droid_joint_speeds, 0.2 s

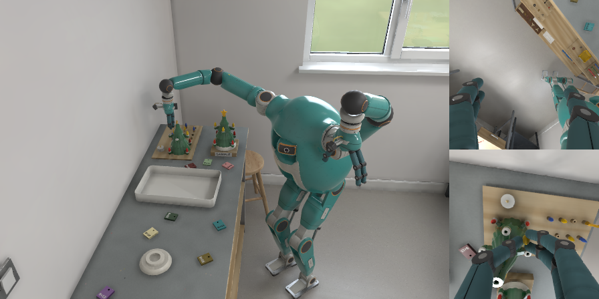R joints 91 99 -68 80 101 -93 124, 469 -551 139, -1 -3 -100, -50 -86 4, 2, tips 0 -10 145, 12 10 146, -12 8 146. L joints 18 143 4 57 -43 115 -103, 358 512 435, 0 0 -100, 0 -100 0, 126, tips 0 75 145, 12 -74 147, -12 -74 147. Torso joints 429. Base. Camera 1214 1164 1180, -45 -71 -55, -84 55 -3

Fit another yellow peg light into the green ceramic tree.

[0.20, -0.29, 0.12, -0.17, -0.12, -0.27, 0.02, 1.00, 0.000, 0.000, 0.000, 0.000, 0.000, 0.000, 0.000, 0.000, 0.000, 0.01, 0.00, 0.00, 0.00, 0.00, 0.00, 0.01, 0.00, 0.000, 0.000, 0.000, 0.000, 0.000, 0.000, 0.000, 0.000, 0.000, 0.000, 0.000, 0.000, 0.00]
